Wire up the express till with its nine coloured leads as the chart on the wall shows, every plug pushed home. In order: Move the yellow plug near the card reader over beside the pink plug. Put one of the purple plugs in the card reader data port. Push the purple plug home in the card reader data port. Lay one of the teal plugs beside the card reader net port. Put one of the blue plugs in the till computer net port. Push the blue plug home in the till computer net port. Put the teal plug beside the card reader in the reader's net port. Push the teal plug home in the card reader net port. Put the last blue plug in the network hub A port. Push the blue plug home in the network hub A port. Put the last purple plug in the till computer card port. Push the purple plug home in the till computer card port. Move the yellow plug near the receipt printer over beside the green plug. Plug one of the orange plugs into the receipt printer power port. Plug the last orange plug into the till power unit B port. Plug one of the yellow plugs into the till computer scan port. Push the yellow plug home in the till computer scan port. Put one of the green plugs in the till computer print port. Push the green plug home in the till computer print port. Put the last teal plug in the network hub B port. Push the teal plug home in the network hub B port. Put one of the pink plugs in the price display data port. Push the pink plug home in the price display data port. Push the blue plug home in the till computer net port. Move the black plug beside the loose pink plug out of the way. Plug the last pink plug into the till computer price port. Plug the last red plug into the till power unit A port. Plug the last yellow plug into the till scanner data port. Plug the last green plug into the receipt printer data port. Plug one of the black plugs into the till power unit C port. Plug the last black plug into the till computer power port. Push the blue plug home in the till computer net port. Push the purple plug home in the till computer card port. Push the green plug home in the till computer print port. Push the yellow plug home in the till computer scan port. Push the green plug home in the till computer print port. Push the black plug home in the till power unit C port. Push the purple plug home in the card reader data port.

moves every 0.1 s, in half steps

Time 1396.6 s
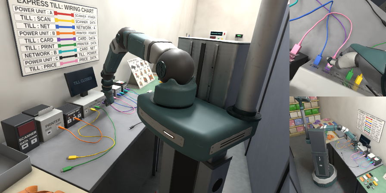C521 R437623533445570546559571462000t549546617i520544619m505537570e482511458

R500508500
R498508500
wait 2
R498506500
R498508500
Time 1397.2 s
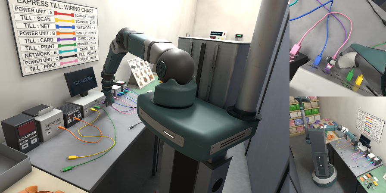C521 R437624533445570546559571462000t550546617i520543618m505537570e482511458

hold
hold
hold
R496500501
R496496501
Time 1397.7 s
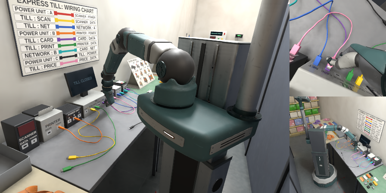C521 R437624533445570546559571462000t550545617i520543618m505537570e482511458

R498492500
R498490500
R500492498
R500496498
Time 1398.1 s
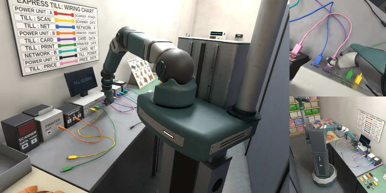C521 R437623533445570546559571462000t549546617i520545619m505537570e482510458

hold
hold
R500500500502500501500
R502500500507500504500
